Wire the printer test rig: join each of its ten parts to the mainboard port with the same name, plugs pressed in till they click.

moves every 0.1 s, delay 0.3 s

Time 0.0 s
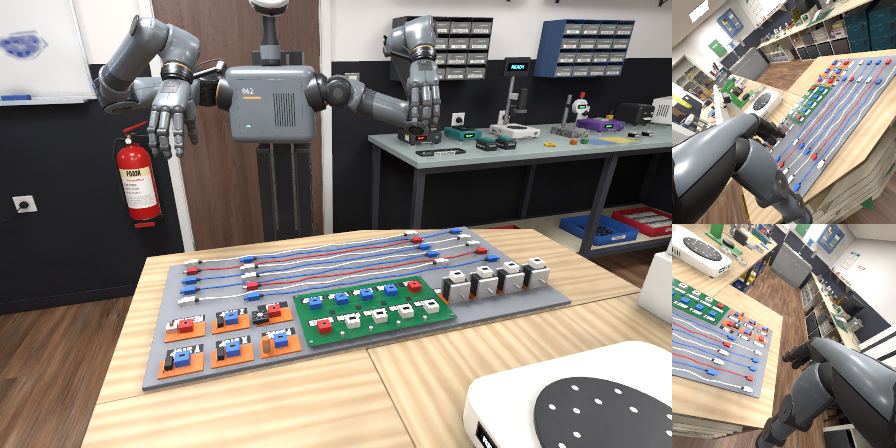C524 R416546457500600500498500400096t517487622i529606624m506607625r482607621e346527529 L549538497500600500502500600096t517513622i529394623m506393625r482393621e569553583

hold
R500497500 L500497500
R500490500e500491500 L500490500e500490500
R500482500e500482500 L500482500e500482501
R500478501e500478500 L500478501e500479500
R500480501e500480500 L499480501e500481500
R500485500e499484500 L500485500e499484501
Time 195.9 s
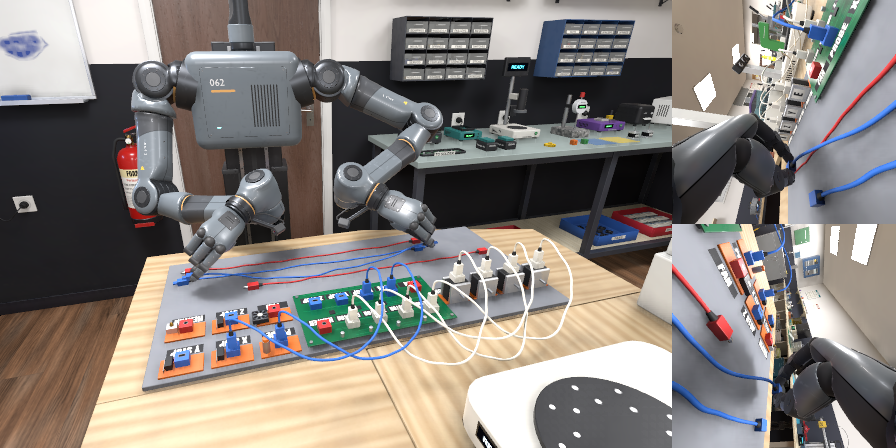C524 R429598411433571478503472404001t515534623i524558624m506545564r487542557e381587484 L551597444569570517450529582001t515467623i524443625m506455564r487458557e560547525

hold
hold
Le499505503
Re498499497 L499500500e494516509
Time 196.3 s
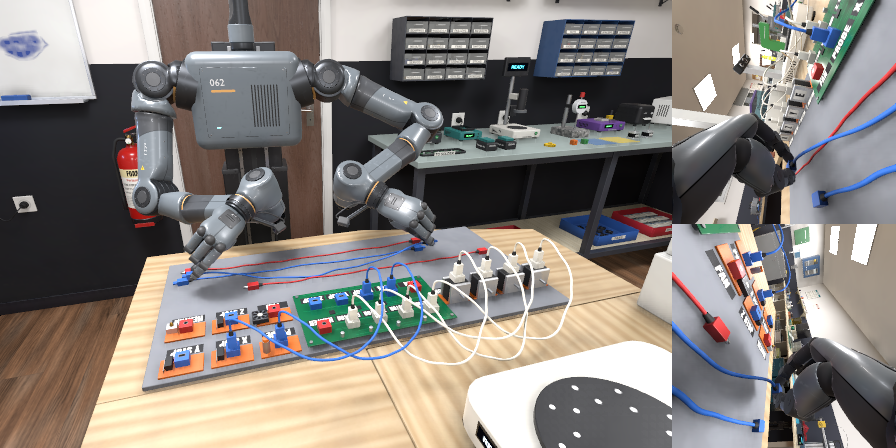C524 R429598411433571478503472404001t515534623i524558624m506545563r486543556e382587484 L551597444569570517450529582001t516467623i524443625m506455563r486457556e560547525

Le488526515
L499500500499500500500e485529517
Rt502511497 Le482530516
L500500499e480530515
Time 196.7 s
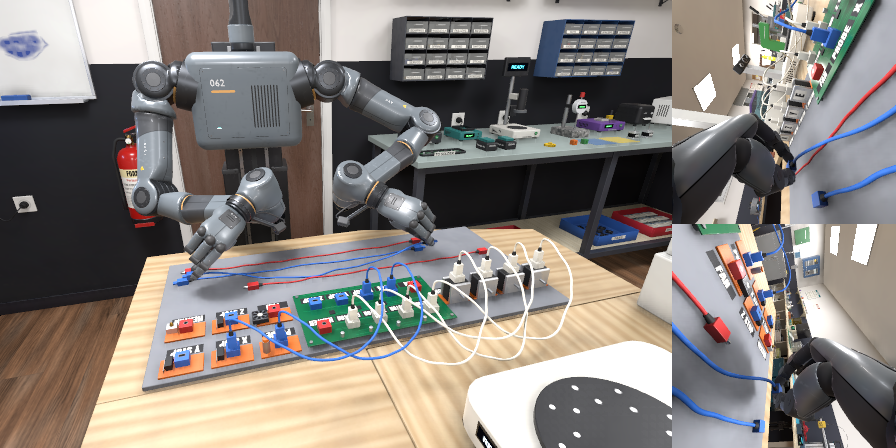C524 R429598411433571478503472404001t515534623i524558624m506545563r486543556e381587483 L551597444569570518450529582001t515467623i524443625m506455563r486457556e559550527

Lt503486495i499514494e477530515
Lt503483494i499517492e474529514
L499499500t503489496i499512495e471528513
Lt504489497e469527512
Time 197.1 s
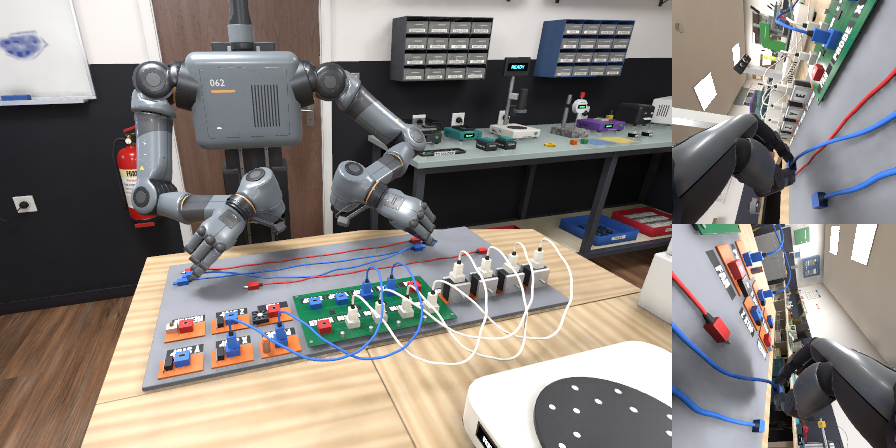C524 R429598411433571478503472404000t514534623i524557624m506545563r486543556e381587483 L551597444569571517450529581001t515467623i524443625m506455563r486457556e551564534

Li499511496e467526510
R500495498500501497500 L499495499498499503500e471521506
R499487495501503491500 L496486496494497509500e480513498
R499482494501505487500 L493481495492495513500
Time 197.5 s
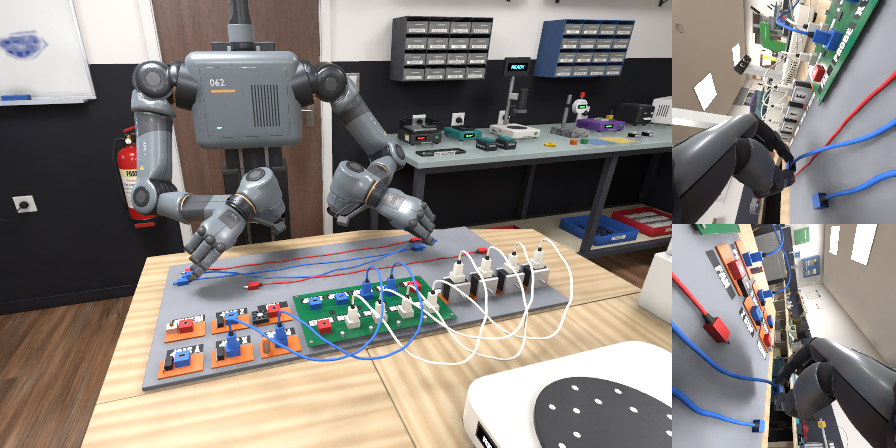C524 R429598411433571478503472404000t514534623i524557624m506545563r486543556e381587483 L551597444568571518449529581001t514467623i524444625m506455563r486457556e538576539

R499481493500505485500 L492480494491494515500
R499482491500505485500 L492481493491494514500
R498483490500506486500 L491482493491494514500
R498483489500506486500 L489484492490493514500
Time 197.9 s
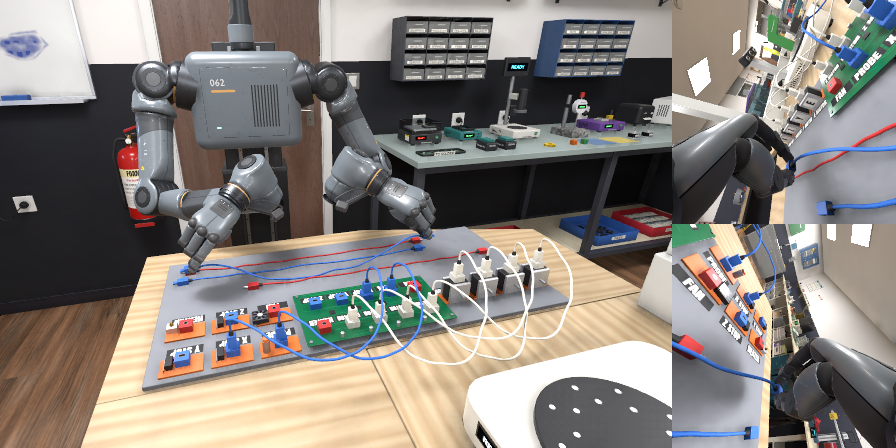C524 R429593409441579481495473404000t514534623i524557624m506545563r486543556e383587483 L549592443559580515443528577001t514467623i524443625m506455563r486457556e528583539

R496484488500506486500 L488486491490493513500
R496486486499506486500 L488488491490492512500
R496488485499506486500 L487489491490491512500
R495488485499507486500 L486491490490491512500
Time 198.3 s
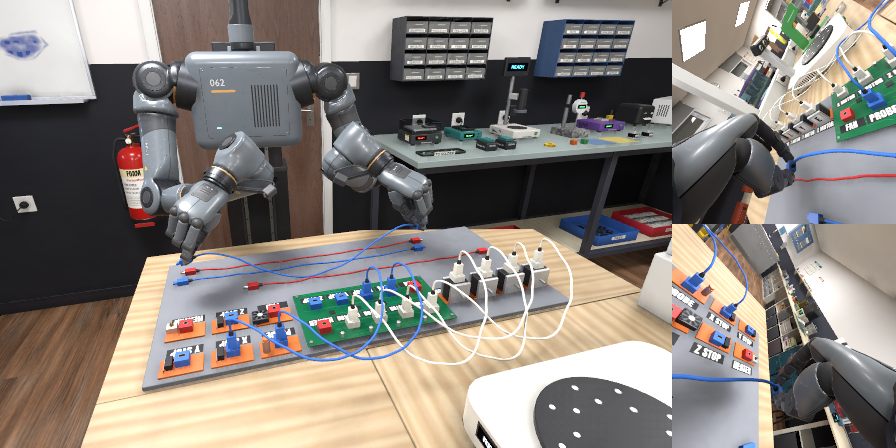C524 R429585404461591486479476405000t514534623i524557624m506545563r486543556e387586482 L543585439536593506428523565001t515467623i524443625m506455563r486457556e522586532

R494489484498507486500 L486493489489491511500e485503485
R494491484498507487500 L486494488489490510500e485503487
R494493484498507487500 L485496489489490510500e487502489
R494494483498507487500 L484497489489489510500e493500491
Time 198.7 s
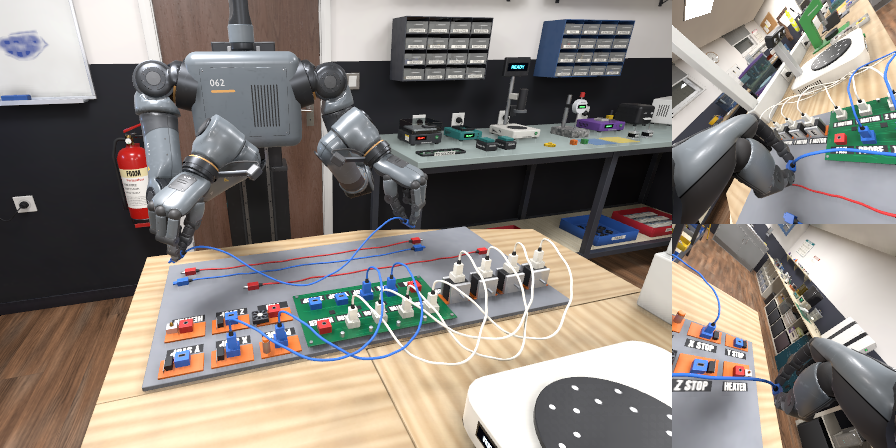C524 R427580398481597487465481408000t514534623i524557624m506545563r486543556e391585481 L537580435518598494416518552001t515467623i524443625m506455563r486457556e514589525

R494494483498508487500e501496493 L484499489489489509500e498499493
R494495483497508487500e494496490 L484499488489489508500e496500493
R493496483497508487500e491496490 L483499488490488508500e497499492
R493496483497509488500e491495490 L483500489490487508500e496499492
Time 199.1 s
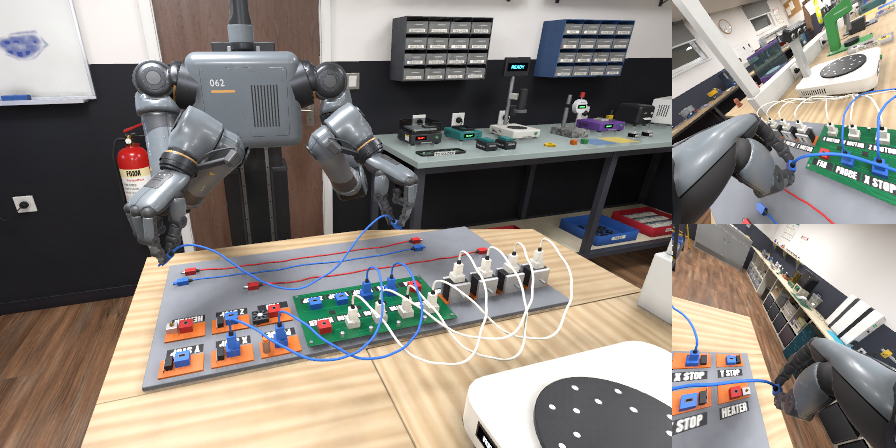C524 R425577390500599486452487413000t514534623i524557624m506545563r486543556e394584479 L530579429505598479407512535001t515467623i524443625m506455563r486457556e509590520

R493496483497509488500e490495490 L484500489489487507500e490500493
R494497484497509488500e490496491 L483500488489487507500
R494496483497509488500e490496491 L482500488490487506500
R494496483496510488500e490495491 L482501488490486505500
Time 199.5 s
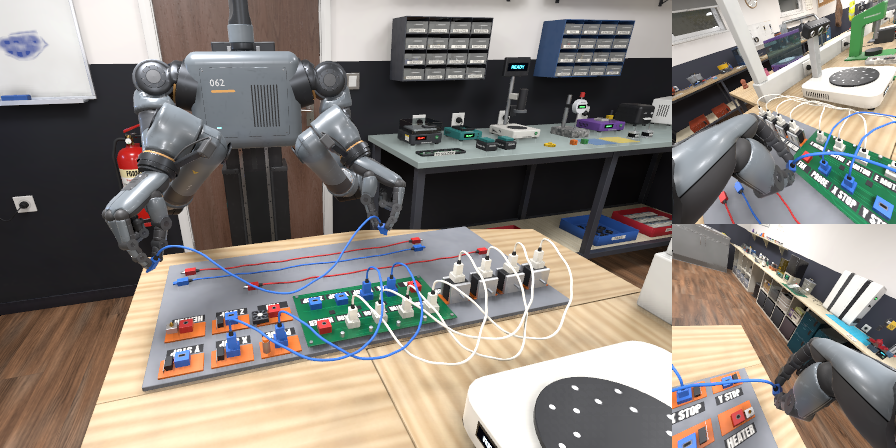C524 R423575383516597481439494421000t514534623i524557624m506545563r486543556e391582475 L522579423499593464401505515001t515467623i524443625m506455563r486457556e508589516

R494497484496510489500e490495492 L482503488490486505500
R494497484496510489500e491495492 L482506488491486505500
R495496484496511489500e492494492 L483508488491485505500
R495496484496511490500e492494491 L483510489491484504500e487498492
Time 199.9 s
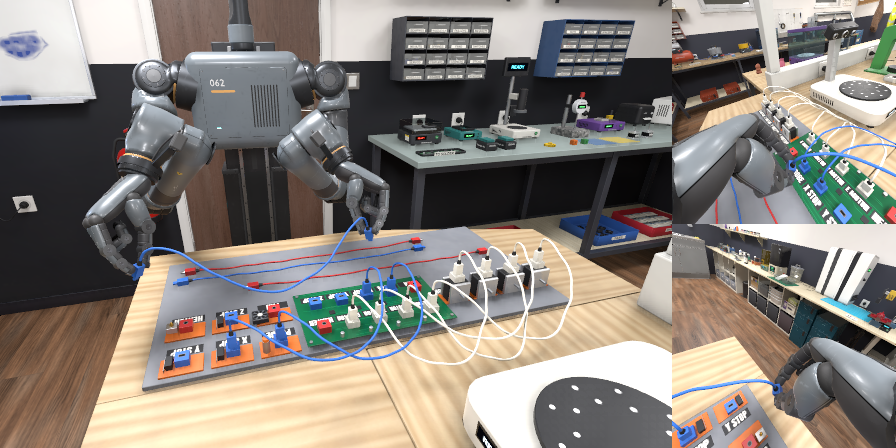C524 R421573375530591472428503431000t514534623i524557624m506545563r486543556e387580470 L515579417501586449400497493001t515467623i524443625m506455563r486457556e500590513

R495497484496511490500e496495492 L484512490492484504500e495497491
R495497483496511490500e502496494 L486515491492485504500e497497492
R496496484496512491500e504495494 L487516491492485503500e497497492
R496497485496512492500e499494492 L489519493493485503500e499497492
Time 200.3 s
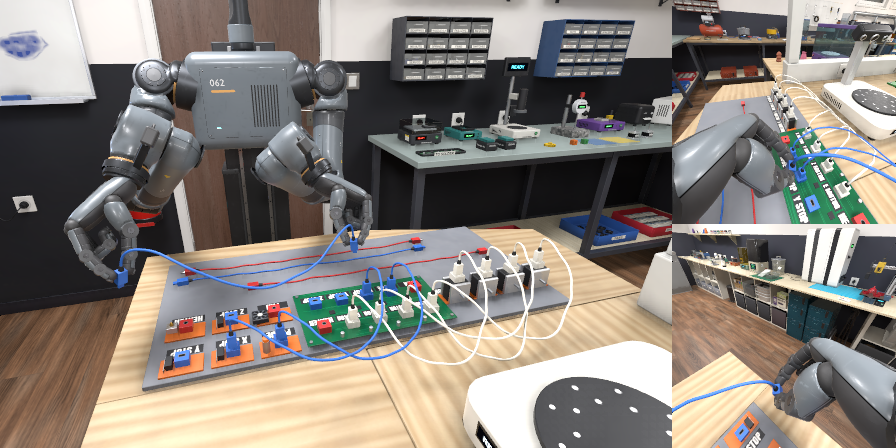C524 R419572367539584461419512443000t514534623i524557624m506545563r486543556e383578467 L507583412508579439405488471001t515467623i524443625m506455563r486457556e492589509

R496496484496512492500e499493492 L490522494494487503500e501498493
R496497485496512492500e504494493 L491522495496491502500e501498496
R497497487496510493500 L494519496
R498498491498507496500 L497513497
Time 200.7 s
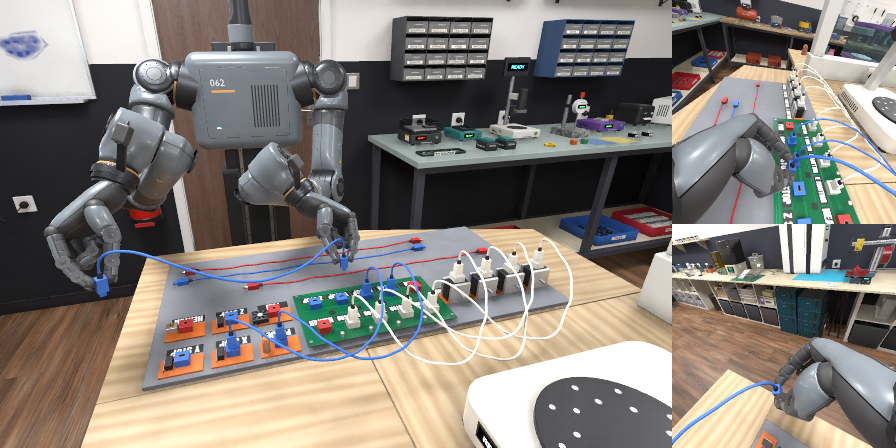C524 R417570359542575449412521458000t514534623i524557624m506545563r486543556e383576464 L502590408520572434415480452001t515467623i524443625m506455563r486457556e491588506

R499499497499503498500
R500499500
hold
hold
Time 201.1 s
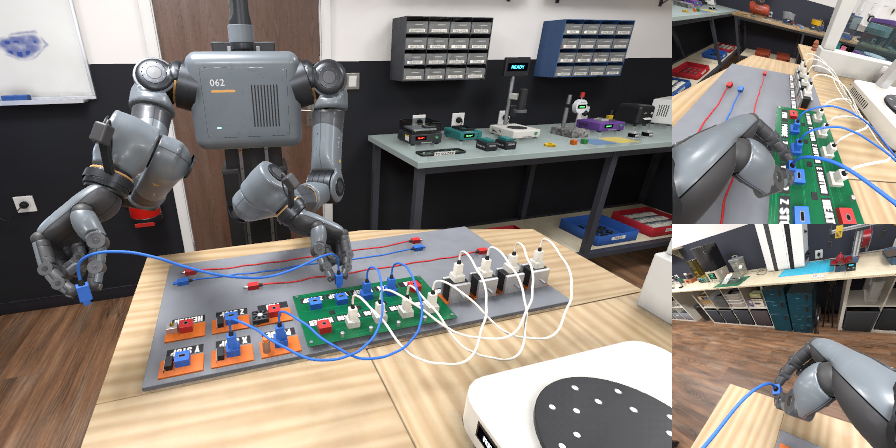C524 R416569354541570441409527468000t514534623i524557624m506545563r486543556e385573462 L500597406523571433418478448001t515467623i524443625m506455563r486457556e491587505

hold
hold
L501501494499498500500
L502502489499496501500e502495487
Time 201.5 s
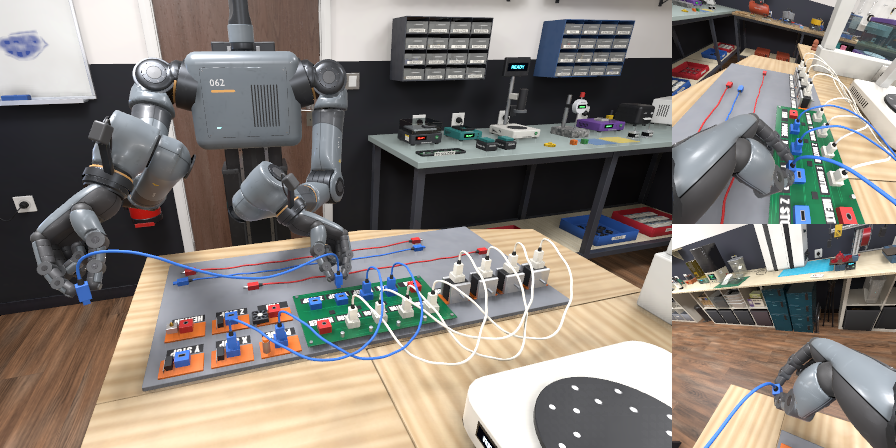C524 R416569354541569441409527468000t514534623i524557624m506545563r486543556e385574462 L500597406523571433417478448001t515467623i524443625m506455563r486457556e491587505

L502502488499496502500e504495487
L502502491
L501502496
L501502499
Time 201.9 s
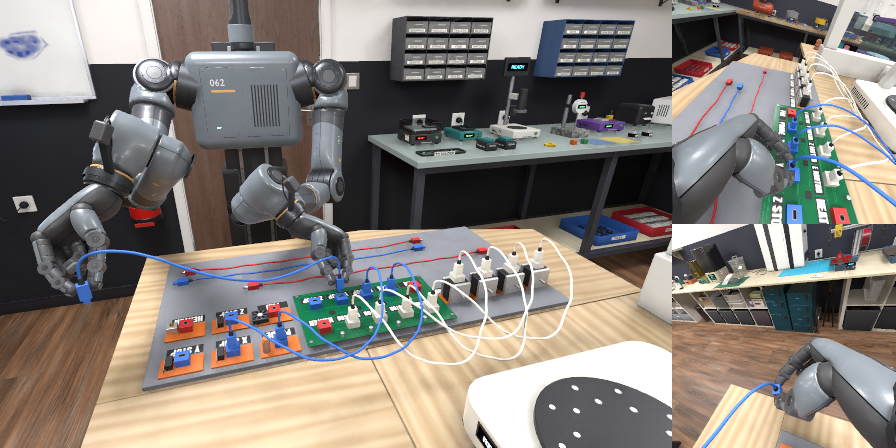C524 R416569354541569441409527468000t514534623i524557624m506545563r486543556e385574462 L500598403524571433420476445001t515467623i524443625m506455563r486457556e491586502

Rt504511497i499491497 L500504500
L500505500500499500500t502489497
L501506499500499501500
L501508499500499502500t503486496i499514495
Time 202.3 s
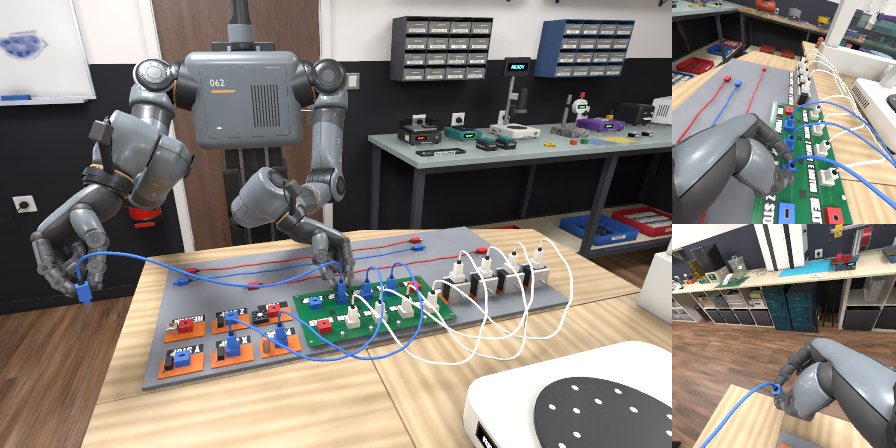C524 R416569354541569441409527468000t514534623i524557624m506545563r486543556e385574462 L501599401525570433420475445001t515467623i524443625m506455563r486457556e491585500

L501507499t504484495i499516493
L501506499500500501500t504481494i499518492
Lt504478492i498520490
Lt505476491i498522489
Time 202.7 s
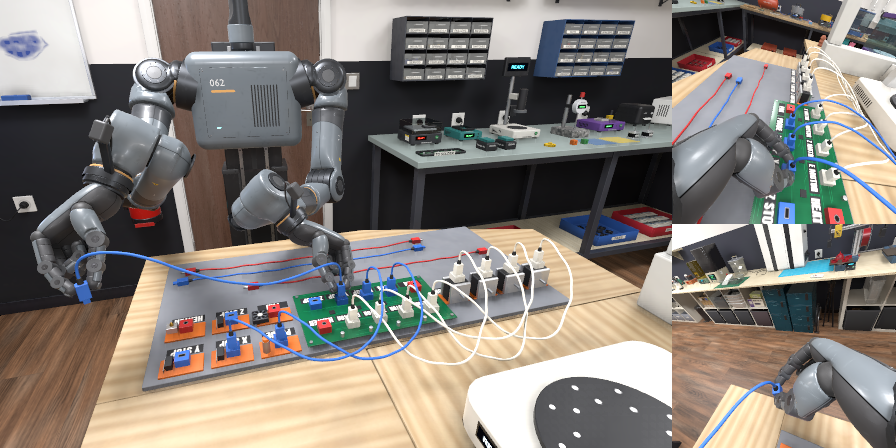C524 R416569354541569441409527468000t514535623i525558625m506545563r486543556e385574462 L501600401525570433422474444001t514467623i524444625m506455563r486457556e491585500

Lt506475490i498523488
hold
hold
L502507499501499503500
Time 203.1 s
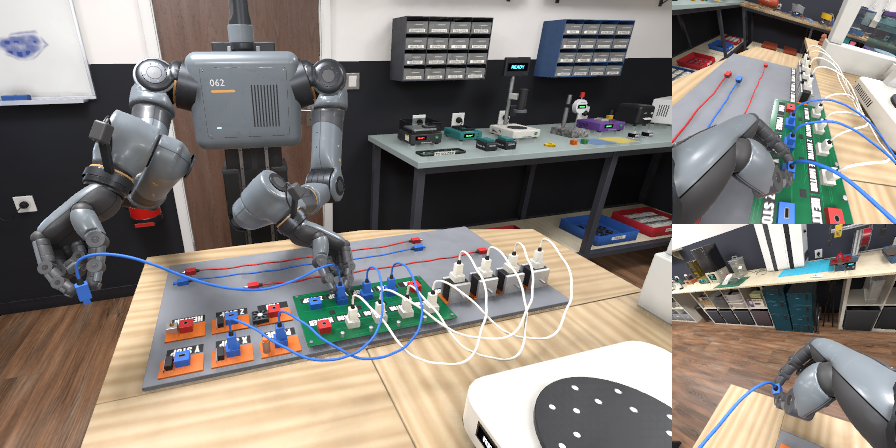C524 R416569354541569441409527468000t514535623i525558625m506545563r486543556e385574462 L501600401524570432422473444000t512466623i524445624m506455563r486457556e491586501

L503509499501498506500e503499498
L502511499501498505500e504499499
L502513498t508476491i498522489
R501501498
hold
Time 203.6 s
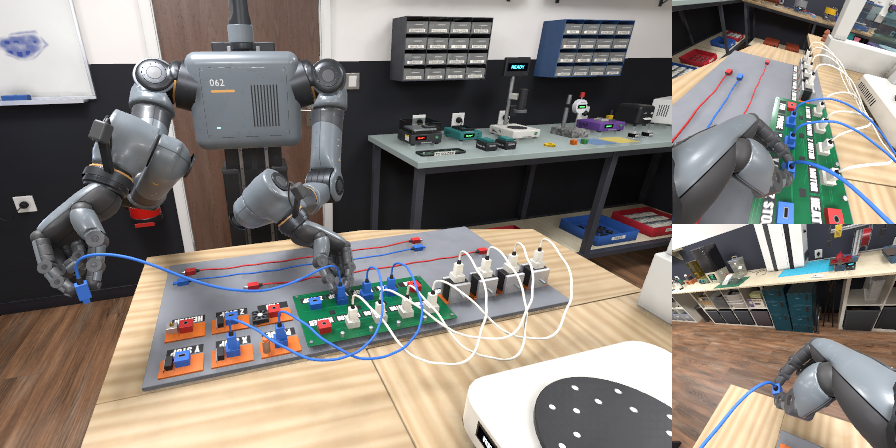C524 R415568355541569441409527468000t514535623i525558625m506545563r486543556e385574462 L501601401522570433424470443000t512466623i524445624m506455563r486457556e491585500

hold
L501505499
R502502498501501500500 L500500500t505481494i499517492
R505505501500503500500e497500499 L500500500502499500500t502494499i500506498
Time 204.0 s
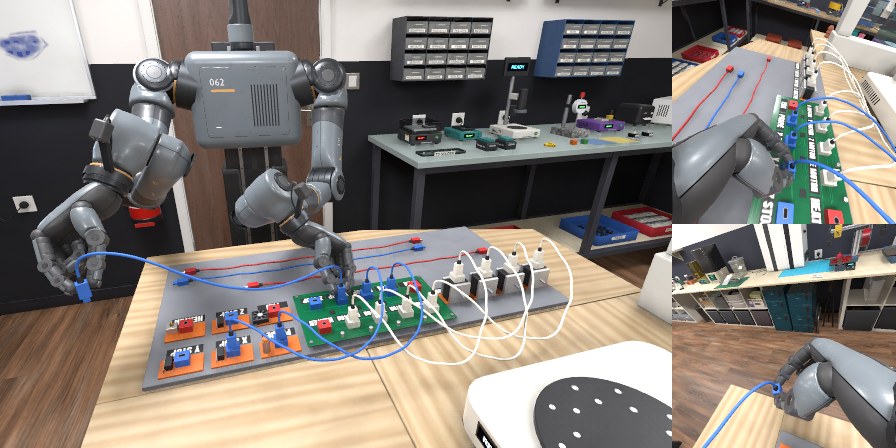C524 R415568355541569440409527468000t514535623i525558625m506545563r486543556e385574462 L501601401522570432425468442000t513466623i524445624m506455563r486457556e491585500

R508508505500504500500e493500499 L500500500t500501500i500499500
R505506505e495500500 Lt501501500e508499498
R502502502 Lt501502500i500499500e515497496
R502502501 Lt501502500i500499500e515497497
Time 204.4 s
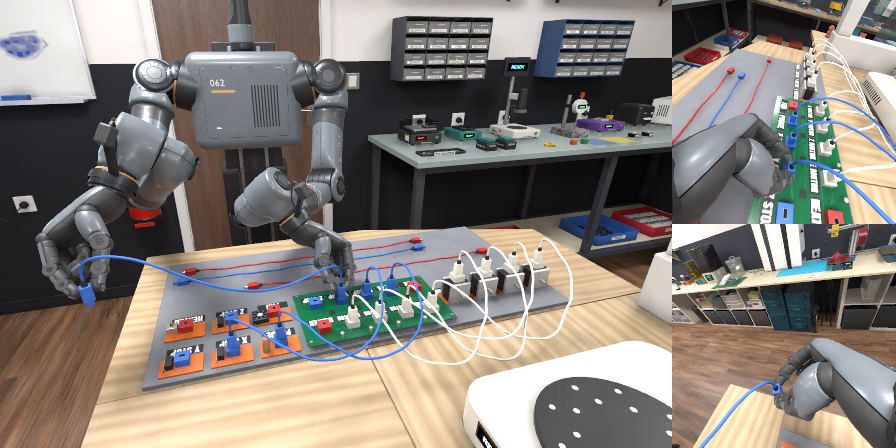C524 R417570355540569439408527471000t514535623i525558625m506545563r486543556e385574461 L501601401522572434425469441001t512467623i524445624m506455563r486457556e491585500

R508508505500504500500 Lt501505500i500493500m500500502r500501502
R515515510500507500500e505503503 Lt503505500i501491500m500501506r500502505
R519519513500508500500e503502501 L500498502t503503500i500494500m500502507r500503506
R519520514500509501500e508502503 L499496505t503500500m500501507r500502507
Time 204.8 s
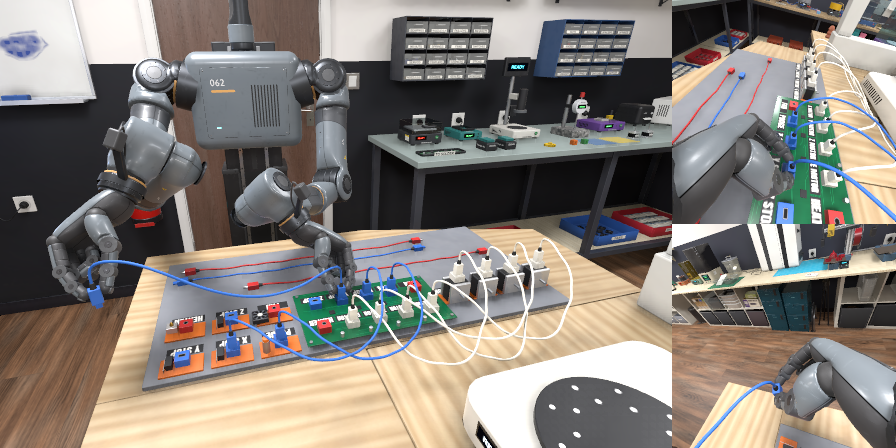C524 R418572356538569439408527473000t514535623i525558625m506545563r486543556e383574462 L501601401523572434425469441005t513470623i524442625m506455564r486457556e496584498

R519521513500509500500e514503505 L498490514501502500500m500500505r500501505
R518521513500509500500 L498484522501504499500m500499504r500500504
R518522513500509500500 L504484524503509498500
R517522512500509500500 L511486522506514497500
